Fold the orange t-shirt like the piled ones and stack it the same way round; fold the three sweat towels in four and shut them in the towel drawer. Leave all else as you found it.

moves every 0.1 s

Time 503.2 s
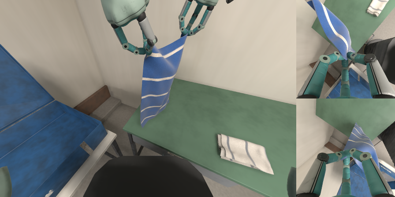C542 R536516365480593531454519413000t500492643i508498642m497504642e585497299 L498521327534588533565503424000t500511644i505496642m495495642e414497298 E500542

R501503501496516506500 L498487492498492505500
R501502501496516506500 L498489493498492505500
R500501500496515505500 L498491495498493505500
R500500500497510504500 L499493496498495504500
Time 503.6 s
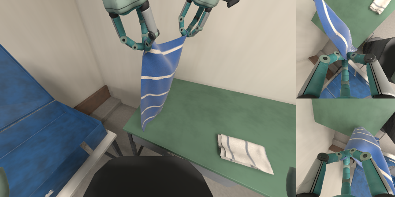C542 R537517366480593530438512422000t500492643i508498642m496505643e584498300 L497518326526591533571505430000t500511644i505496642m495495642e417492295 E500542

hold
hold
hold
hold
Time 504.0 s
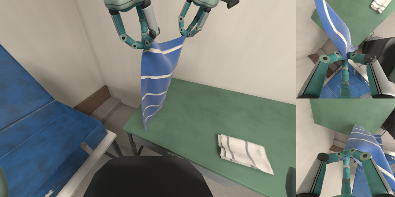C542 R537518366479593530436510424000t500492643i508498642m496505643e584499300 L497518325524592532572505431000t500511644i505496642m495495642e419490294 E500542

hold
hold
R499499497 L499499498
hold
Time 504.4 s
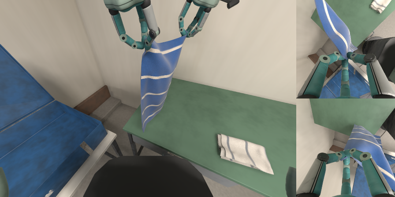C542 R537518366479593530436510424000t500492643i508498642m496505643e584499300 L497518325524591532572506431000t500511644i505496642m495495642e419490294 E500542

hold
hold
hold
R499499499
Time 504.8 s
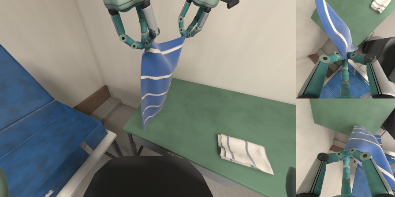C542 R536518366479593530436510424000t500492643i508498642m496505643e585499300 L497518325524591532572506431000t500511644i505496642m495495642e419490294 E500542

hold
hold
hold
B498500494
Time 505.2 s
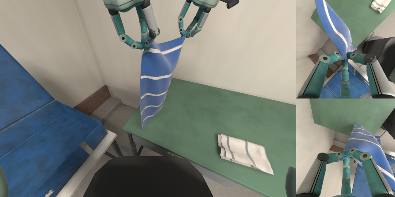C542 R536518366479593530436510424000t500492643i508498642m496505643e584499300 L497518325524591532572505431000t500511644i505496642m495495642e419490294 E500542

B494499482
B489497466
B483496451
B479496440
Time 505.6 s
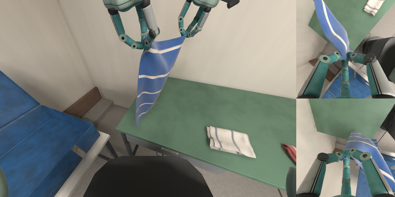C542 R536518366480593529436510424000t500493643i508498642m496505643e583498302 L497518325524591532572505431000t500511644i505496642m495495642e417490292 E500542

B477496433
R500498497 B477496431
Rt500524483 B477496433
B479497439
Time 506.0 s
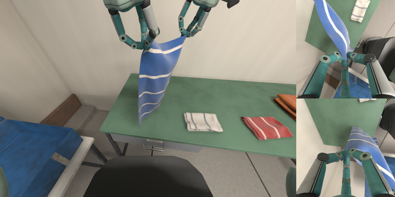C542 R536518366479593530436510424000t500492643i508498643m498504642e582499303 L496518325524591533572506431000t500511644i505496642m495495642e416490294 E500542

Rm527482473 B483497449
B488498462
B493498478
hold
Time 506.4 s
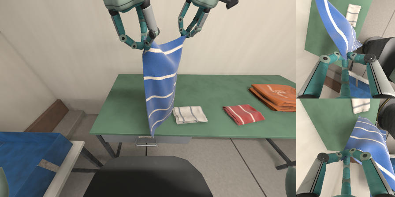C542 R536518367479593530436510424000t500492643i508498643m498504642e583499301 L496518326524591533572506431000t500511644i505496642m495495642e418491295 E500542

hold
R498499499500501499500
hold
hold
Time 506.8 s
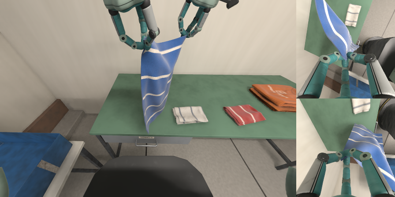C542 R536518366480593530436510424000t500492643i508498643m498504642e584499300 L497518325524592532572505431000t500511644i505496642m495495642e419490294 E500542

hold
hold
hold
hold
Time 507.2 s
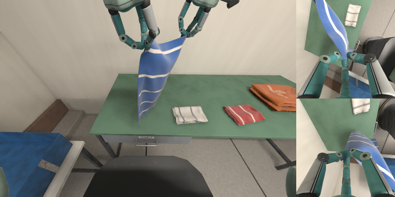C542 R536518366480593530436510424000t500492643i508498643m498504642e584498300 L497518325524591533572506431000t500511644i505496642m495495642e419490294 E500542

hold
hold
hold
hold
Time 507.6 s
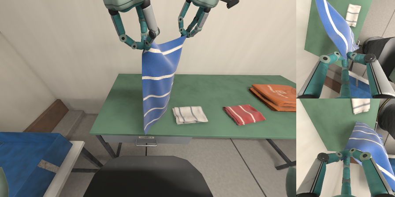C542 R536518366480593530436510424000t500492643i508498643m498504642e584498300 L497518325524591532572505431000t500511644i505496642m495495642e419490294 E500542

hold
hold
hold
hold
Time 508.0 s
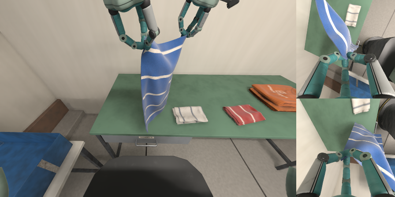C542 R536518366480593530436510424000t500492643i508498643m498504642e584498300 L497518325524591532572505431000t500511644i505496642m495495642e419490294 E500542

hold
hold
hold
hold
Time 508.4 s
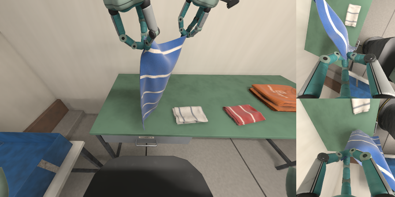C542 R536518366480593530436510424000t500492643i508498643m498504642e584498300 L497518325524591532572505431000t500511644i505496642m495495642e419490294 E500542

hold
hold
hold
hold
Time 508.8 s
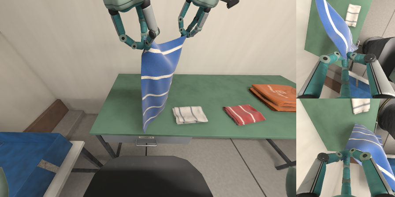C542 R536518366480593530436510424000t500492643i508498643m498504642e584498300 L497518325524591532572505431000t500511644i505496642m495495642e419490294 E500542

hold
hold
hold
hold
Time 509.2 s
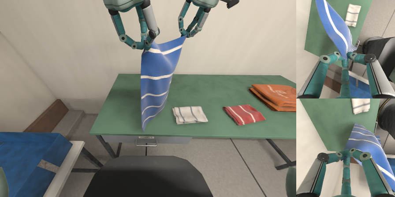C542 R536518366480593530436510424000t500492643i508498643m498504642e584498300 L497518325524591532572505431000t500511644i505496642m495495642e419490294 E500542

hold
hold
hold
hold
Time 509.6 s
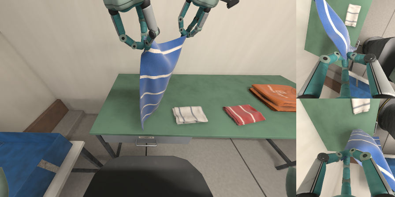C542 R536518366480593530436510424000t500492643i508498643m498504642e584498300 L497518325524591532572505431000t500511644i505496642m495495642e419490294 E500542

hold
hold
hold
hold
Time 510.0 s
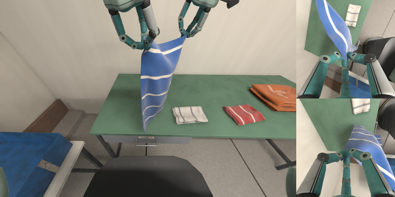C542 R536518366480593530436510424000t500492643i508498643m498504642e584498300 L497518325524591532572505431000t500511644i505496642m495495642e419490294 E500542

hold
hold
hold
hold
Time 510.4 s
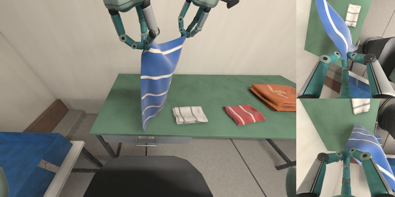C542 R536518366480593530436510424000t500492643i508498643m498504642e584498300 L497518325524591532572505431000t500511644i505496642m495495642e419490294 E500542

hold
hold
hold
hold
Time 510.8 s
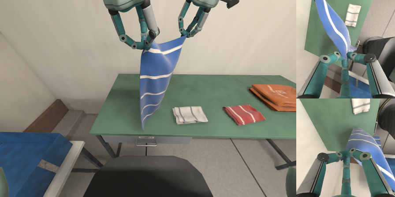C542 R536518366480593530436510424000t500492643i508498643m498504642e584498300 L497518325524591532572505431000t500511644i505496642m495495642e419490294 E500542

hold
hold
hold
hold
